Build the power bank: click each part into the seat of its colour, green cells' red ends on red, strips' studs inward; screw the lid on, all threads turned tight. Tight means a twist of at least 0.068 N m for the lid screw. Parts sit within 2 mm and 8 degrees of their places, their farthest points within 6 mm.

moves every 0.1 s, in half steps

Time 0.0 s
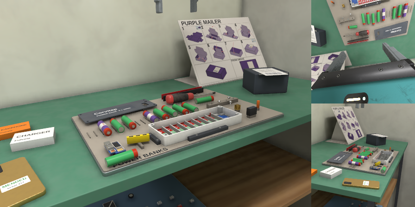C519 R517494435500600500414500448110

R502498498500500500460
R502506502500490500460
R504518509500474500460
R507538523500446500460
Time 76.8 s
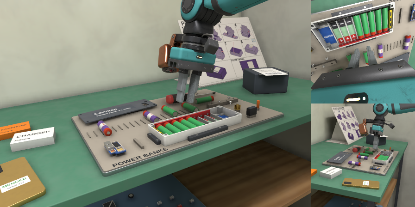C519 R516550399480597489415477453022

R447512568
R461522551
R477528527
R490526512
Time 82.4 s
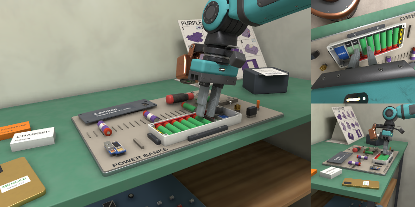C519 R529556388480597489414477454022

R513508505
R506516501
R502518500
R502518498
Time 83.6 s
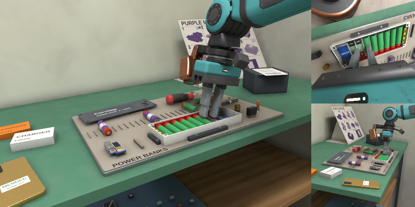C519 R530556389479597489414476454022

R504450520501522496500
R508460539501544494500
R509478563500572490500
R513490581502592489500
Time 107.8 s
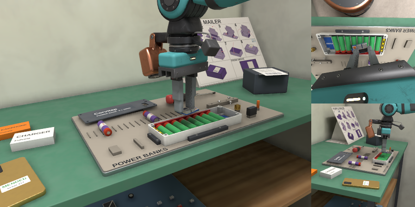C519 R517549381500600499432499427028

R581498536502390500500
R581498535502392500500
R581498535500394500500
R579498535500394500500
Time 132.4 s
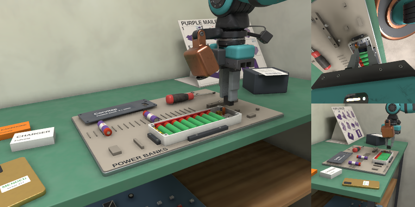C519 R543548392500600500541500409024

R489522494500470502500
R498518498
R500510498
R502504498500500500500
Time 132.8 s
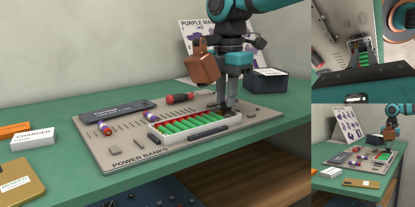C519 R542552392500600500548500412024

R502500498
hold
hold
R500506500
R500512500
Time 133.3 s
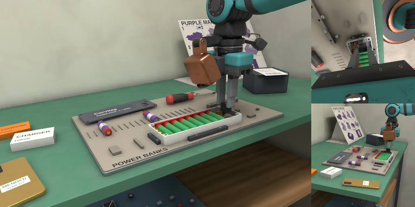C519 R542552392500600500548500412024

R500518500500498500500
R502518500
R502516498
R502514498
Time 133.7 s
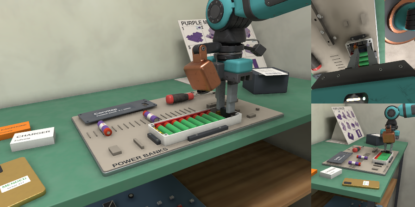C519 R542556392500600500549500413024

R500510498
R500508498
R500510498
R502514498
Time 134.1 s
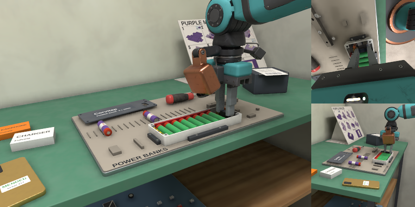C519 R542557392500600500549500413024

R502518500
R502522500
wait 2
R502510500
R502502498500500500510
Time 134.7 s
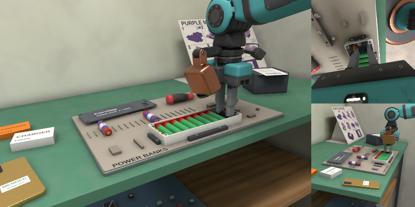C519 R542558392500600500549500413024

R502500498500500500506
hold
hold
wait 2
R500486500
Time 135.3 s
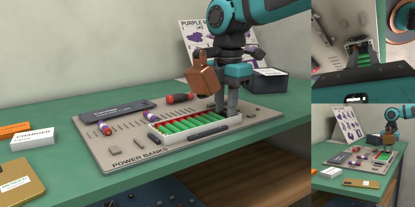C519 R542558392500600500549500413030

R498472500
R488460502
R473456508500500500540
R441466520500498500540
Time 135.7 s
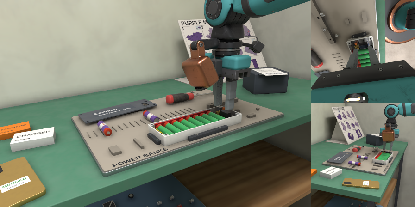C519 R540552393500600500549500413038

R412482530500498500540
R388494539500496500533
R378498541
R374498542500496500500
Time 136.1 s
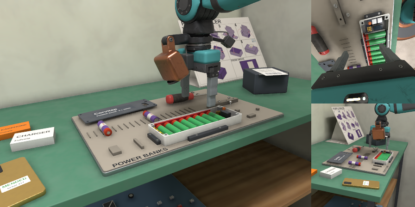C519 R523550399500600500550500413093

R374498542
R374498542500496502500
R374498544500496502500
R372500543
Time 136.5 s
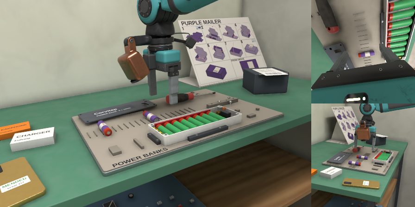C519 R500550407500600500552500415093

R374500544500496502500
R378500541
R388502539500496502500
R410514531
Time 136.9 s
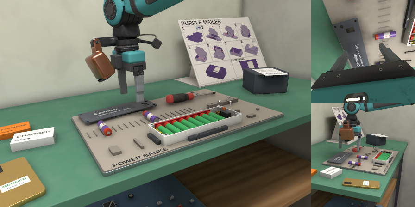C519 R479550415500600500554500416093

R439528521
R469532510
R488530502
hold
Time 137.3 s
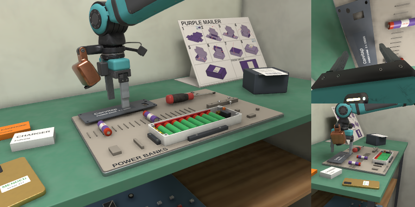C519 R470556418500600500554500416093

R502508500
hold
hold
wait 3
R502496500
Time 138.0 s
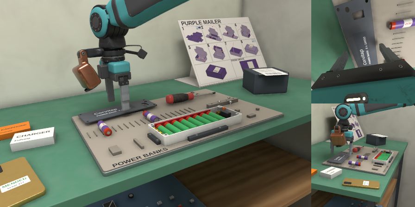C519 R470557418500600500554500416093

hold
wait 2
R504506499
R504514499
R504518499
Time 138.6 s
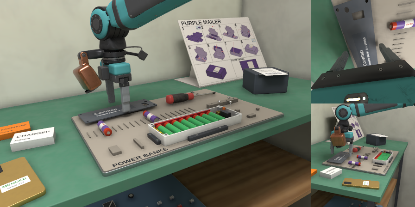C519 R470559418500600500554500416093

R502516500
R502512500
R502508500
hold
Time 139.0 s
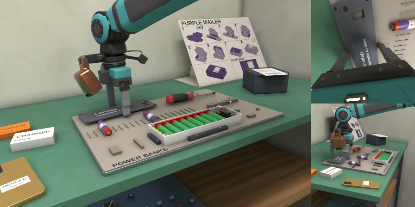C519 R470561418500600500554500416093

hold
R502498500500500500481
hold
hold
